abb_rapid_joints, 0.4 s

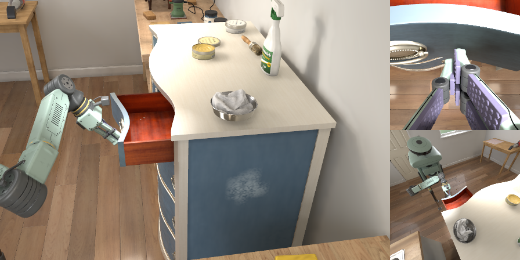R joints 59 103 -56 134 -94 97 77, 651 58 1019, 62 -1 -79, 0 -100 1, 0. Torso joints 591. Camera 719 -1046 1780, 15 82 -56, 99 -16 2
MoveAbsJ [58.8,103.4,-56.4,134.0,-94.3,96.6,76.6], vmax, fine, tool0;
g_MoveTo 0.0;
Set_torso [590.8];

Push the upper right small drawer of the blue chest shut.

MoveAbsJ [55.4,103.4,-62.0,124.6,-99.4,93.0,70.4], vmax, fine, tool0;
g_MoveTo 0.1;
